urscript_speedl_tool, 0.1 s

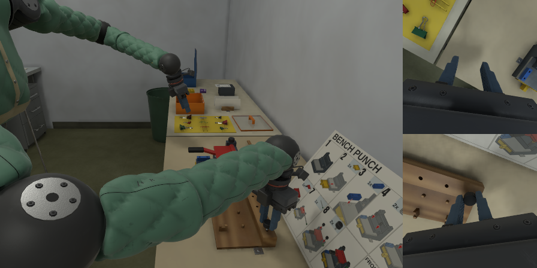R 197 501 558, 0 100 0, 59 0 -81, 24. L -58 385 1145, 31 94 14, 41 0 -91, 44. Base. Camera 1349, 1 41 91, 100 -3 0

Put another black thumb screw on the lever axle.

speedl(in_tool([0.049, -0.102, -0.106, 0.00, 0.01, -0.51]), a=5) # right
rq_move(208) # right
speedl(in_tool([0.000, 0.000, 0.000, 0.00, 0.00, 0.00]), a=5) # left
rq_move(154) # left
set_base([0.000, 0.000, 0.00])
